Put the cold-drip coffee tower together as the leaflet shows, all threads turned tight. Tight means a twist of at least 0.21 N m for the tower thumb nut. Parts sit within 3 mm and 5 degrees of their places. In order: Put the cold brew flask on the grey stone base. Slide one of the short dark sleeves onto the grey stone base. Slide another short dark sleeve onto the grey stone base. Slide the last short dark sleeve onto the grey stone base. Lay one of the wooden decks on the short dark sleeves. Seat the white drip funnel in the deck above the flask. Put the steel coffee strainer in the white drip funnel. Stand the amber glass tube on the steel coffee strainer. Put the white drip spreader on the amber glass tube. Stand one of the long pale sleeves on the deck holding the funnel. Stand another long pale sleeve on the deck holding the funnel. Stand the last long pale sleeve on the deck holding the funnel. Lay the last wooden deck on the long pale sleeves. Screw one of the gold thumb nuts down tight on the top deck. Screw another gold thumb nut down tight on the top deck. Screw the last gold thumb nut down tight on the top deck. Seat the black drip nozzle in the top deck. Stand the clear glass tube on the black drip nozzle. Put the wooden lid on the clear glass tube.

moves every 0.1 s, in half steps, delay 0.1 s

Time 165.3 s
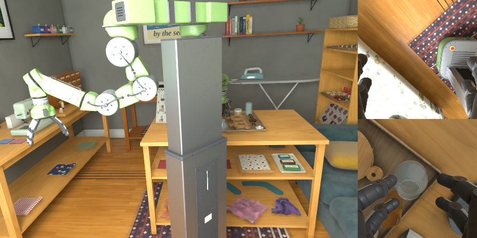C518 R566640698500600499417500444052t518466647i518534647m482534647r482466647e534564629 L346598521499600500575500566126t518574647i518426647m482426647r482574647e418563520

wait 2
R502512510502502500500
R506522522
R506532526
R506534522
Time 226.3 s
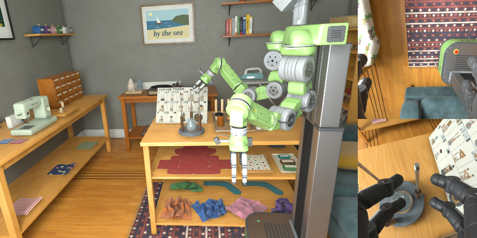C518 R522593715436573524535500594035t519474647i518525647m482525647r482475646e603594656 L545622473499600500515500599126t518574647i518426647m482426647r482574647e598589518

R497480500e513472498 L497482497e515470508
R496492499 Le513484509
Re508496499 Le515492508
R497502497 L497504497
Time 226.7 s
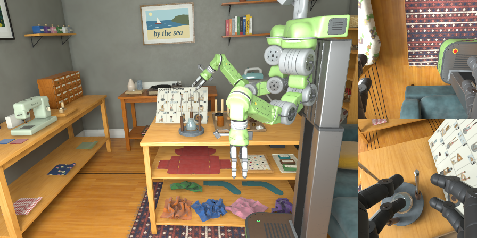C518 R522588715436573524535500594035t519474647i518525647m482525647r482475646e604588656 L545617473499600500515500599126t518574647i518426647m482426647r482574647e598583518

hold
hold
R508484497500512497500t500498500i500502500m500502500r500498500
R522468493497526495500t500493500i500507500m500508500r500492500
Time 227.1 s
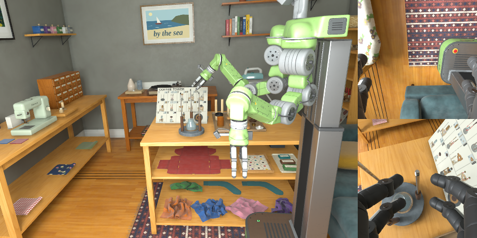C518 R522588715436573524535500594035t519474647i518525647m482525647r482475646e604588656 L545617473499600500515500599126t518574647i518426647m482426647r482574647e598583518

R552470487495544490500t500487500i500513500m500513500r500487500
R578488484492558485500t500484500i500517500m500517500r500483500
R593512486488570484500t500482500i500519500m500519500r500481500
R591534487485576484500t500482500i500519500m500519500r500481500
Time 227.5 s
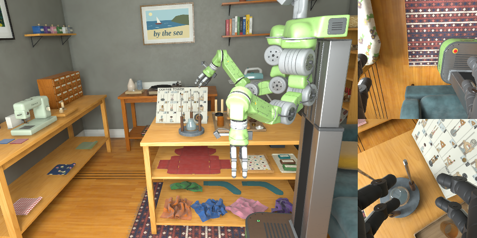C518 R533583713449577537559500580058t519463647i518536647m482536647r482464647e605586652 L545617473499600500515500599126t518574647i518426647m482426647r482574647e598583518

R585552492484578485500t500482500i500519500m500519500r500481500
R576560495482578487500t500483500i500519500m500519500r500481500
R569566497480578490500t500485500i500518500m500519500r500481500
R565570499477580493500t500488499i500513499m500514499
